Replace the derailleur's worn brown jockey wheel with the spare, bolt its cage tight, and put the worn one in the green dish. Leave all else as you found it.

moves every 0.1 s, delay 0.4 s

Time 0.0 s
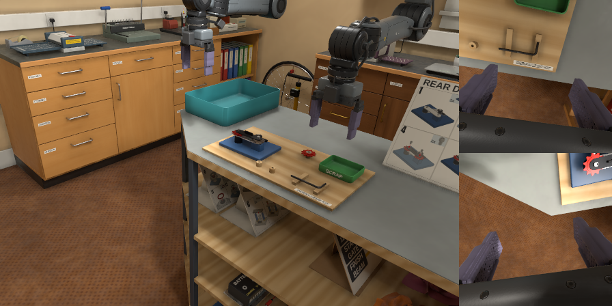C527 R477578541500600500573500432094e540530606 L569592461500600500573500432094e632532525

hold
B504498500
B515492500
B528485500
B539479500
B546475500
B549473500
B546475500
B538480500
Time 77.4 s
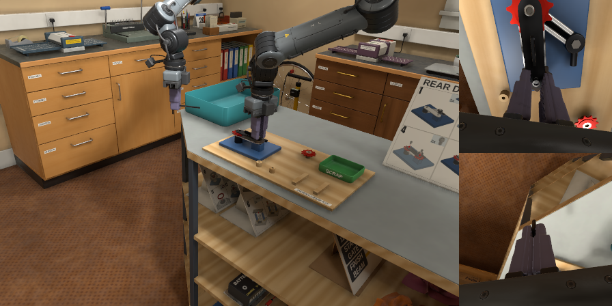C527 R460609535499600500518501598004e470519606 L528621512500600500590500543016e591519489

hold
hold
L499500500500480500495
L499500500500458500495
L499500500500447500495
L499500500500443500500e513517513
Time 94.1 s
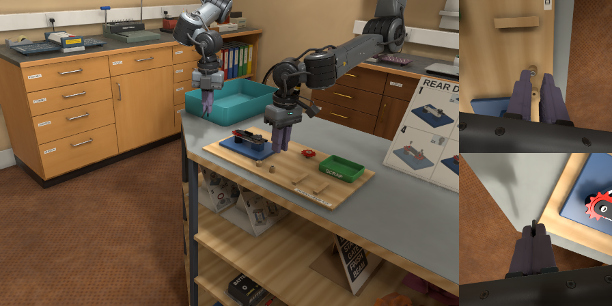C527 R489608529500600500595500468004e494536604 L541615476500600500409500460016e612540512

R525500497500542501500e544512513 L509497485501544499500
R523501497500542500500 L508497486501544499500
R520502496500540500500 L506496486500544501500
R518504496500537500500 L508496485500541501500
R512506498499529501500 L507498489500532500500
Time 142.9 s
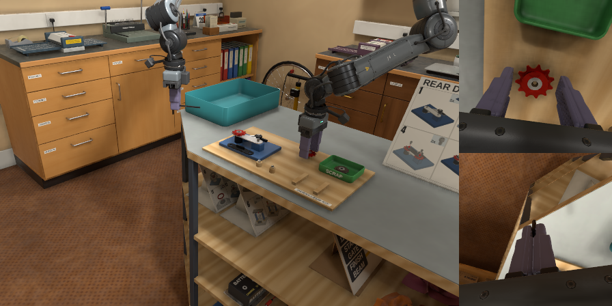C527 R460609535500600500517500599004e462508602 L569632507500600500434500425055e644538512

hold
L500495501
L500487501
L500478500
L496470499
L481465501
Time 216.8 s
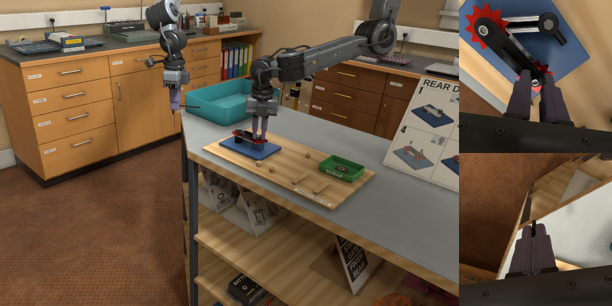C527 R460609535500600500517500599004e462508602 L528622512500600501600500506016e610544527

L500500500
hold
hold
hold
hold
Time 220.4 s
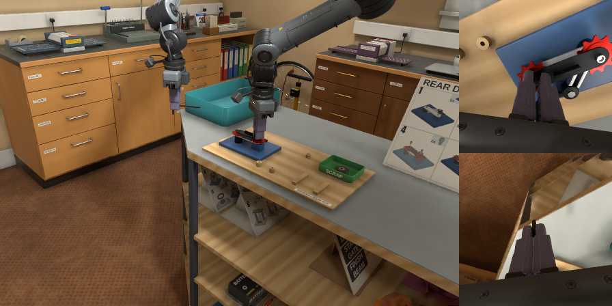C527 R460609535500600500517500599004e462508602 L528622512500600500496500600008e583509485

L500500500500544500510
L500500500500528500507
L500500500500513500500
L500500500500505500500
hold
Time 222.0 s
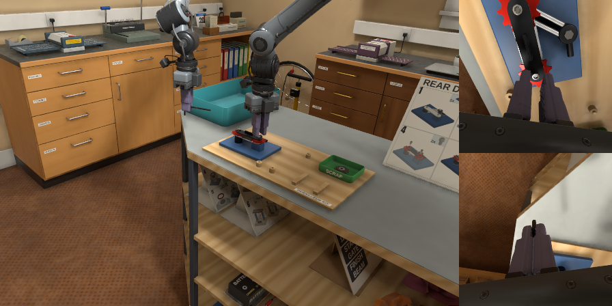C527 R472608532500600499540501592004e465511601 L529618511500600500589500545015e573497483

R551500489500527500500 L510498476500458500500
R547502490500526500500 L510498476500458500500
R532506493500522500500 L510498476500458500500
R517510497500515500500 L510498476500458500500
R506507499500508500500 L509498477500458500500
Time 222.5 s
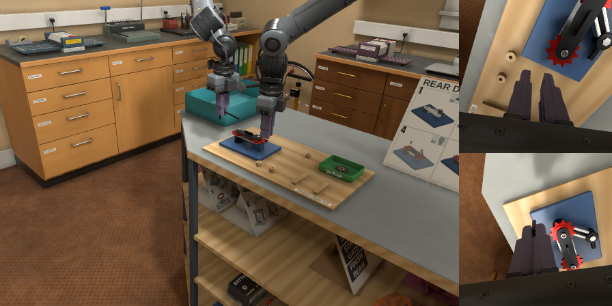C527 R501609526500600500581500558004e476521594 L533615499500600500536500593015e585499476

L510497476500458500500
L510498476500458500500
L510498476500458500500
L510498476500458500500
L510498476500458500500
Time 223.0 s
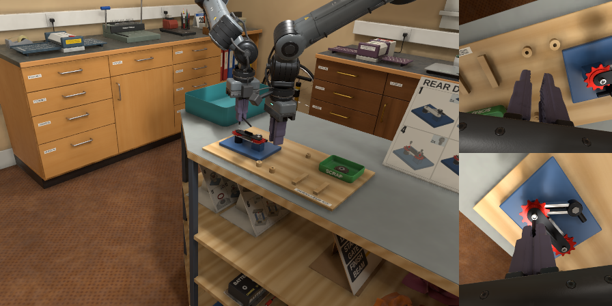C527 R514612523500600500595500532004e486526590 L539614486500600500457500590015e598502472

L510498476500458500500
L510498477500459500500
L509498477500460499500
L509498478500462499500e506499499
L507498483500470500500e506499499
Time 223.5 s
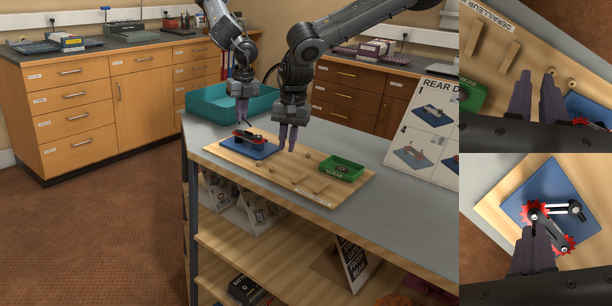C527 R514612523500600500595500532004e486526590 L545612471499600500403499522015e609506471

L505498488500480500500
L502500495500490500500
hold
hold
hold
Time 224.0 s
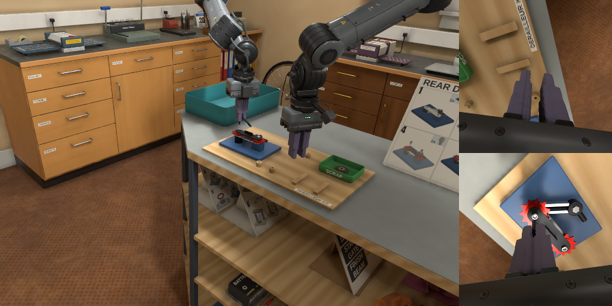C527 R514612523500600500595500532004e486526590 L549611461500600500407500464015e613506471

R501501500500492500500
R501502500500483500500
R502502501500474500500
R502503502500467500500
R502503502500464499500
R502503502500463499500
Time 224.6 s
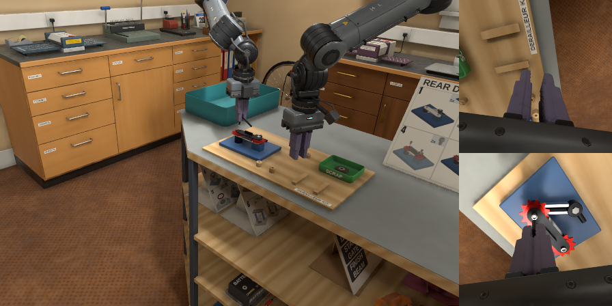C527 R514612523500600500593500537004e486526589 L549611460500600500409500459015e613506471

R502503502500462500500
R502503502500463500500
R501502502500468500500
R500502502500475500500
R500503501500486500500
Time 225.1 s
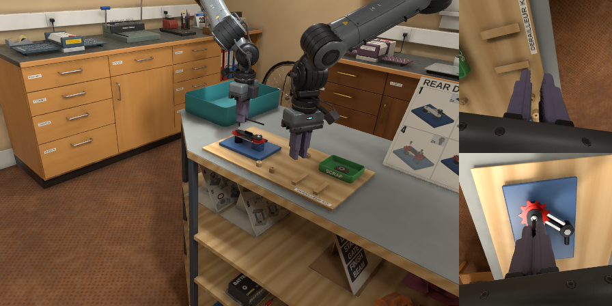C527 R515614524500600500548500587004e482521586 L549611460500600500409500459015e613506471

R500504500
R500504500
R500504500
hold
hold
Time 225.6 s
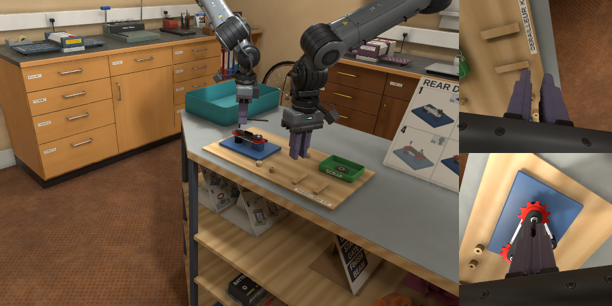C527 R516615525500600500505500600004e481519585 L549611461500600500409500459015e613506471

hold
R500500499499507500500
R500500498499514500500
R500500498500517500500
R500500498500518500500
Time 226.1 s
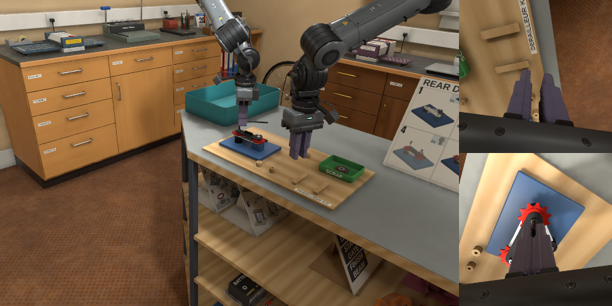C527 R516617525500600500505500600004e481520585 L549611461500600500409500459015e613506471

R500500498500518500500
R500500498500518500500
R500500498500518500500
R500500498500517500500
R500500498500516500500
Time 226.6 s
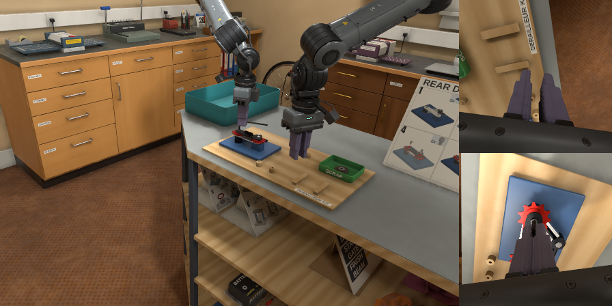C527 R515617524500600500535500594004e483522586 L549611461500600500409500459015e613506471

R500500498500515500500
R500500498500514500500
R500500498500512500500
R499500498500508500500
hold
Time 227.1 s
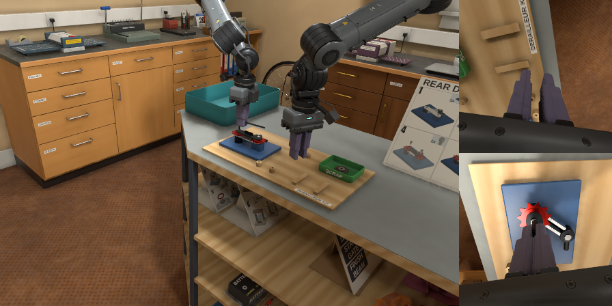C527 R515617524500600500560500580005e485524588 L549611461500600500409500459015e613506471

hold
R500500499501497500500
R500500499501490500500
R501500499500487500500e496494494
R501499500500488500500
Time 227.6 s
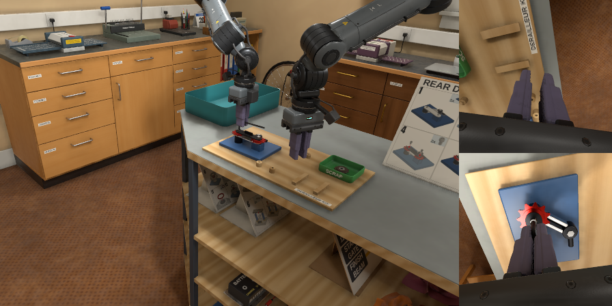C527 R515617524500600499566501575007e485525589 L549611461500600500409500459015e613506471

R501496500500492500500
R501492499500498500500
R506489494500507499500
R513488487500515500500
R524492477500523500500
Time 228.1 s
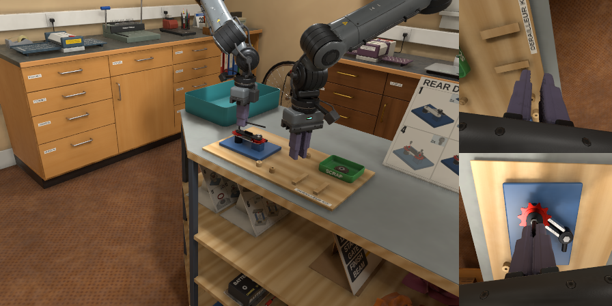C527 R515616524500600500550500587004e484523587 L549611461500600500409500459015e613507471

R530498471500528500500
R527501475500524500500
R518501483500517500500
R508501492500509500500
hold
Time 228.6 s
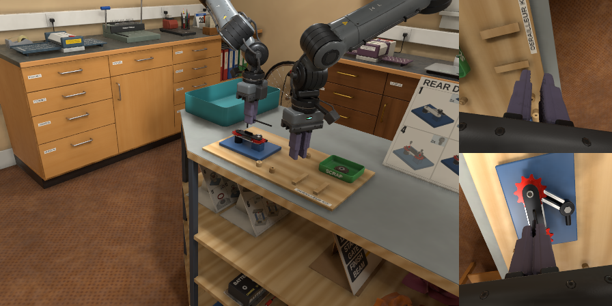C527 R523612516500600500571500570004e489523582 L549611461500600500409500459015e613507471

hold
R500500500500500500500
R500500500
R500504500500499500500
R499509500500498500500
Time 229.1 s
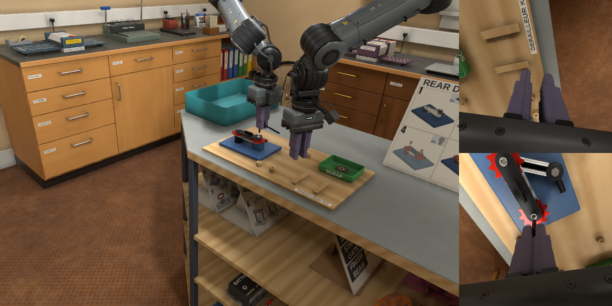C527 R530612510500600500585500553004e498524575 L549611461500600500409500459015e613507471

R499509500500498500500
R500506500
R500505500
R500504500
hold
hold
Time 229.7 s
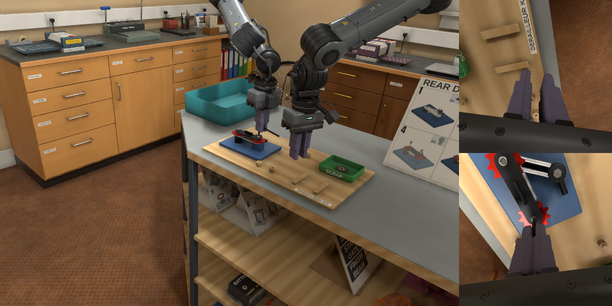C527 R529615510500600500584500555004e499524575 L549611460500600500409500459015e613507471

hold
R500500499500507500500
R499500499500514500500
R499500499499516500500
R499500499499517500500
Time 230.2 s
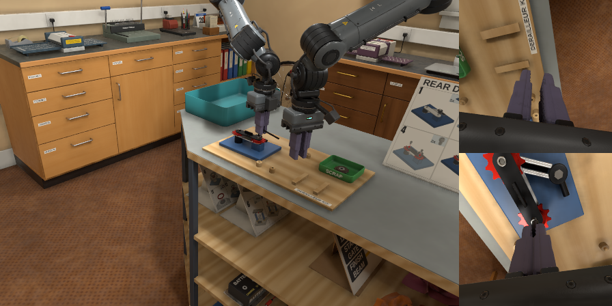C527 R529617510500600500584500555004e500524575 L549611461500600500409500459015e613507471

R499500499500518500500
R499500499500519500500
R499500499500518500500
R499500499500517500500
R499500499500517500500
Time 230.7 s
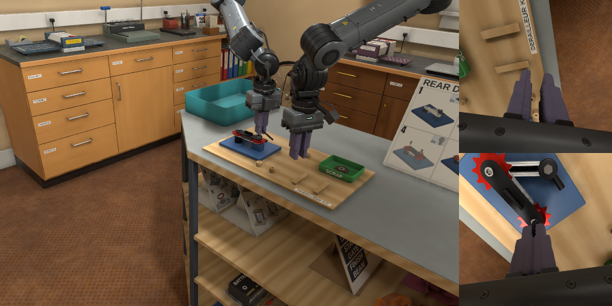C527 R529617510500600500595500531004e501526576 L549611461500600500409500459015e613507471

R499500499500515499500
R499500500500513499500
R499500500500512500500
hold
L500500500
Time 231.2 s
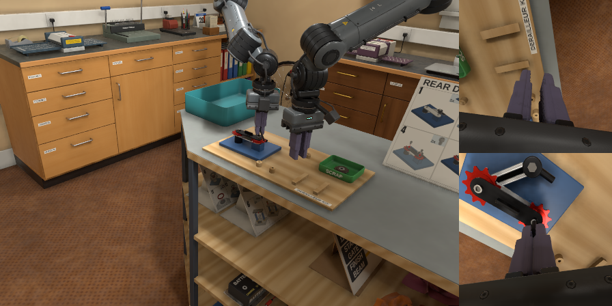C527 R528617510499600500600501501004e503528578 L549611461500600500409500459015e613507471

hold
hold
R499500500500497499500
R500500499500491499500
R500500499500489500500
R501499499500489500500
